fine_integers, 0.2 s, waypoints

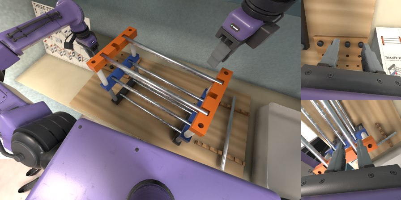R 399 -69 395, 5 7 -100, 81 -58 0, 27. L 460 459 174, 0 0 -100, 23 97 0, 49. Base. Head 20 64. Camera 108 21 633, 41 15 -90, 34 -94 0
39858,-6879,39506,-27594,-14159,-1198,2700,45975,45875,17433,-3709,-31195,57,4865,0,0,0,3486,11148

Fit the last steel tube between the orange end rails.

38428,-13560,36793,-28798,-11291,-1681,2700,45962,45877,17429,-3707,-31195,37,4866,0,1,-1,3486,11148
